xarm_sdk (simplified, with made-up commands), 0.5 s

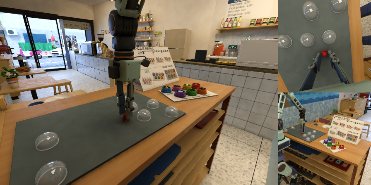R 471 64 49, 0 0 -100, -100 -3 0, 29. Base. Camera 135 304 272, 69 -63 -35, -67 -74 1
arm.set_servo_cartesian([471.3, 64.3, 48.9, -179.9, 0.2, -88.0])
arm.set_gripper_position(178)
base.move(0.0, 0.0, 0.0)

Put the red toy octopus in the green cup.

arm.set_servo_cartesian([470.8, 63.2, 68.2, -179.8, 0.2, -88.0])
arm.set_gripper_position(85)
base.move(-0.1, 0.0, 0.0)
